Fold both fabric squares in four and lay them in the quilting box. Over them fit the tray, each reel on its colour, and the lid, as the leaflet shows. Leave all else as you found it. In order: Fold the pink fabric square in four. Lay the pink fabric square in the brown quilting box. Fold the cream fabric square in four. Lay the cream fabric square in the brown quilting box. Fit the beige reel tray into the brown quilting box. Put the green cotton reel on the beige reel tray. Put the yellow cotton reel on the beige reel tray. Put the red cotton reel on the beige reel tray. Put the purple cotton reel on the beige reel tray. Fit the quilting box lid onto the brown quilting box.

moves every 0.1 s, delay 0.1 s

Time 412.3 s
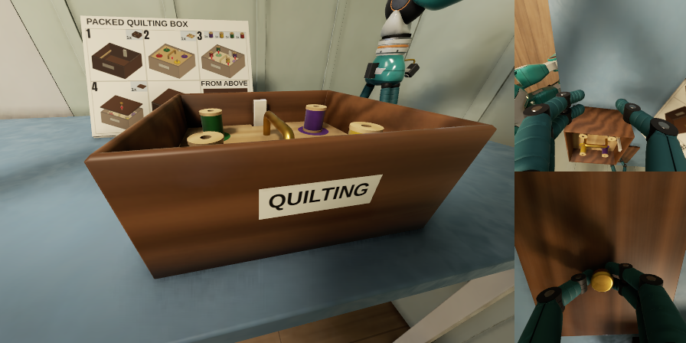C531 R571531368500600501520501402014t500484646i512514647m488514647e609453305 L419491282525596508472500596044t500531646i512470647m488470647e369465219 E475532

R500501499i500495500m500494500
Ri500495500m500500499
Rt500502499i500499499m500498499
Rt500512496i500494497m500492497
Rt500520491i500487493m500485493
Rt500526487i500482491m500480491
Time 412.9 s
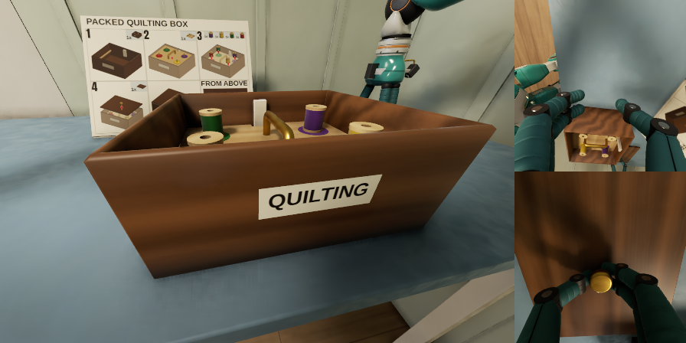C531 R571531368500600500520500402009t500484645i512510646m488510646e609453305 L419491282525596508472500596044t500531646i512470647m488470647e369465219 E475532

Rt500524488
Rt500522489
Ri500485493
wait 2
R500484500
R500467500
R499456500
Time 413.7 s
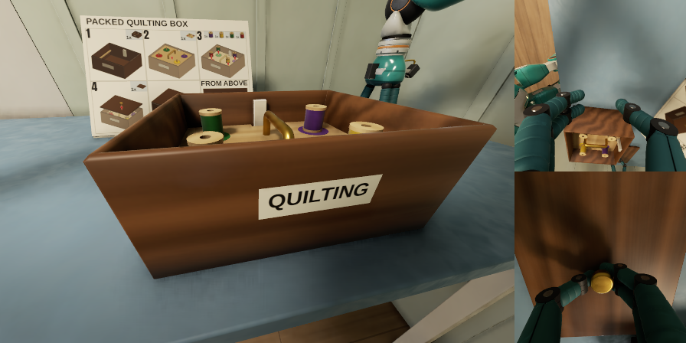C531 R572530367500600499520499402005t500486644i512507645m488509646e609452305 L419491282525596508472500596044t500531646i512470647m488470647e369465219 E475532

R497453499
R495449499
R492448499501500500500
R488455493e498488499
R481464486500500499500i500489495e498490499
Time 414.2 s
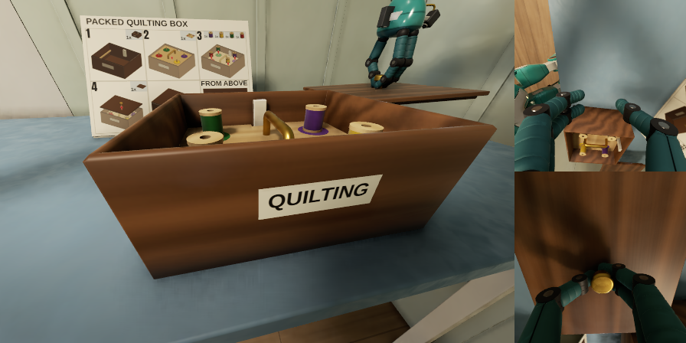C531 R570505367500600500520500402003t500487644i512505644m488509646e610446303 L419491282525596508472500596044t500531646i512470647m488470647e369465219 E475532

R472479476e499494499
R464493469e500498499
R461498465e499497500
R460499464
R460499464
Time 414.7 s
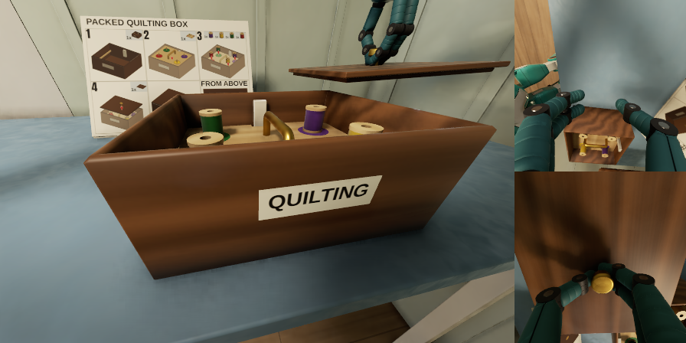C531 R554495354501600501520501402003t500487644i512505645m488509646e609443302 L419491282525596508472500596044t500531646i512470647m488470647e369465219 E475532

R460499464
R460499464
R460499464500500501500
R460499464
R461500464
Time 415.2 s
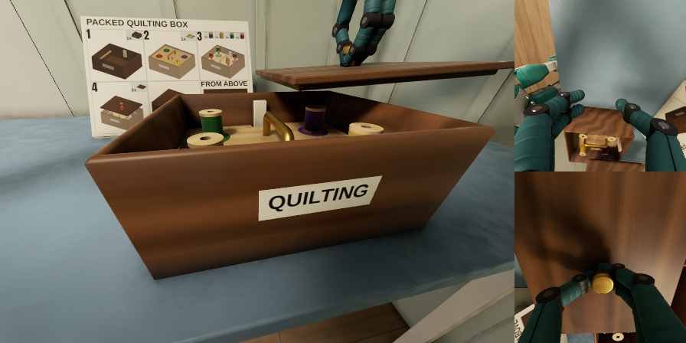C531 R533496334501600501520501402003t500487644i512505645m488509646e603444308 L419491282525596508472500596044t500531646i512470647m488470647e369465219 E475532

R460500465e470503521
R460500465e465501522
R460499464e460503522
R463500465e458502519
R471501474
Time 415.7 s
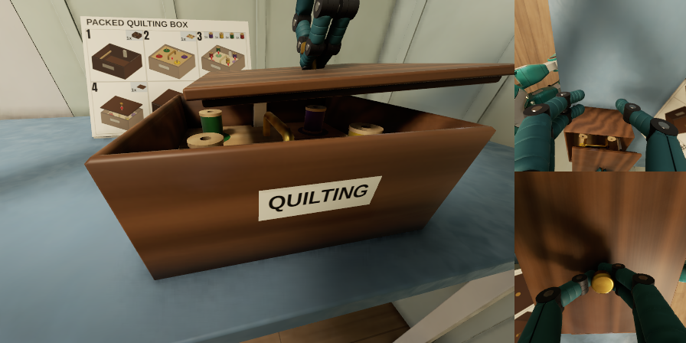C531 R512496315501600501520501402003t500487644i512505645m488509646e586446320 L419491282525596508472500596044t500531646i512470647m488470647e369465219 E475532

R480502483
R491505492
R498502498
R501500500
hold
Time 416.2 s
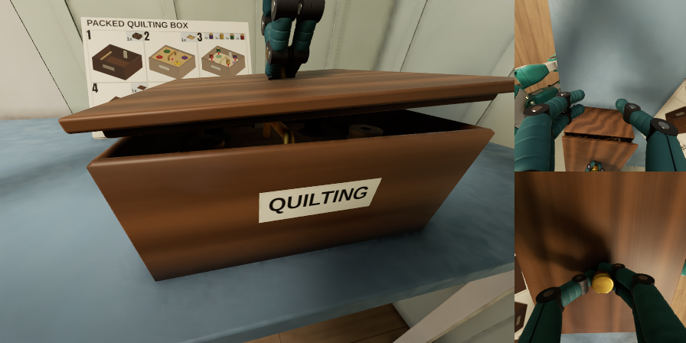C531 R503499306501600501520501402003t500487644i512505645m488509646e575448324 L419492282525596508472500596044t500531646i512470647m488470647e369465219 E475532

R500499500
hold
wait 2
R501498501502499500500
R502499503504498501500
R502503502504498501500
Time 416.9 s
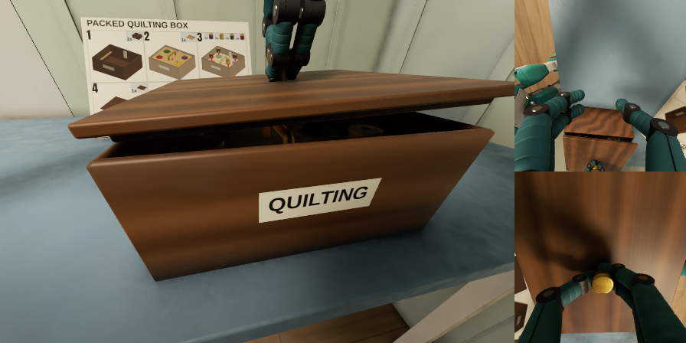C531 R503499307500600502521502402003t500487644i512505645m488509646e575448324 L419492282525596508472500596044t500531646i512470647m488470647e369465219 E475532

R501506500
R499506499
R498503498t500520490m500481491
R497501496
R497500495
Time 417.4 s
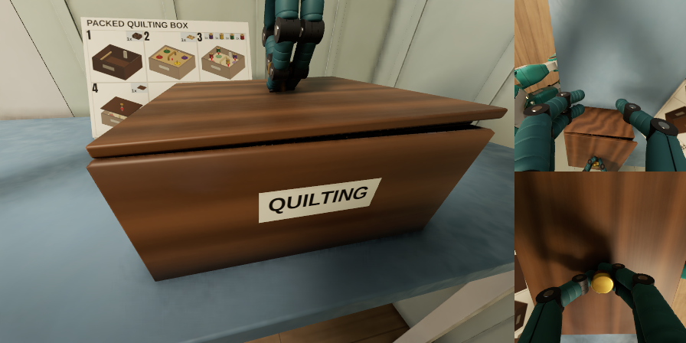C531 R503502307499600505522505403003t500487644i512505645m488509645e576450324 L419492282525596508472500596044t500531646i512470647m488470647e369465219 E475532

R497500495
R498501496499500500500
R498503498498500501500
R498504498498500501500m500480490
R499504498498500502500m500481491
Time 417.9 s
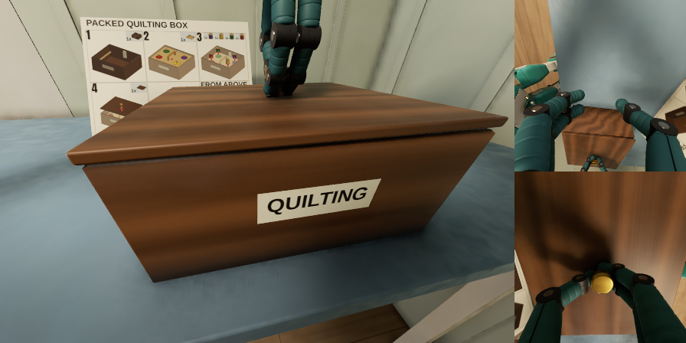C531 R502503305499600503522503403003t500487644i512505645m488509645e575451324 L419491282525596508472500596044t500531646i512470647m488470647e369465218 E475532

R499504499498500502500t500521489i500487493m500482492
hold
R499502498499500500500
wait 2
R499503498t500511496i500493497m500491497
Rt500500501i500499500m500499500
R499502498t500498500i500501500m500501500
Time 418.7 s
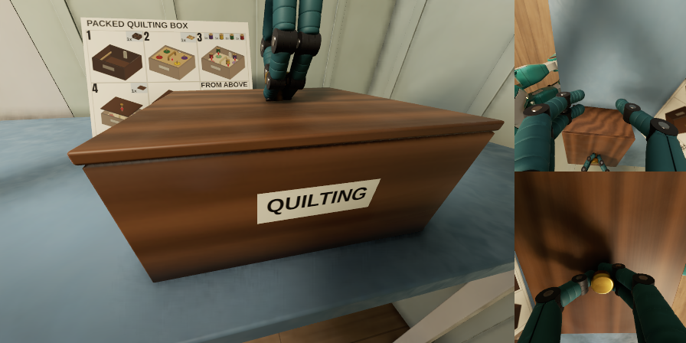C531 R502504306496600500522501402004t500486644i512505645m488509645e577452324 L419492282525596508472500596044t500531646i512470647m488470647e369465219 E475532

Rt500497500i500503500m500503500
R498501498t500496500i500505500m500504500
R498500499t500490501i500515501m500512501
R498499499t500478502i500528502m500522502
R499499499t500471501i500530501m500529501
Rt500482501i500532500m500520501
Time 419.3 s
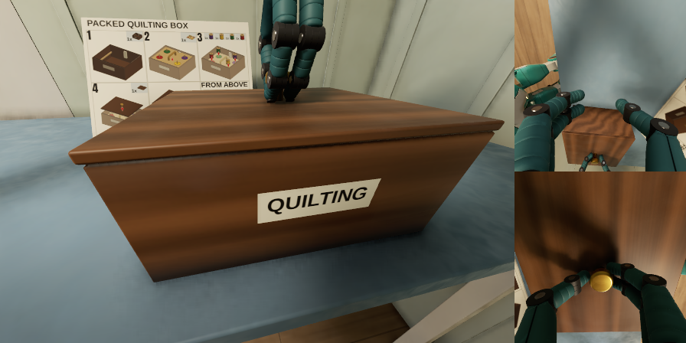C531 R502504305496600500522501402033t500472645i512522645m488523646e577452324 L419492282525596508472500596044t500531646i512470647m488470647e369465219 E475532

R501497500t500496500i500525498m500510500
R501482500m500501500
R502467500i500498500
R510464500i500489502m500498500
R521471500i500487502
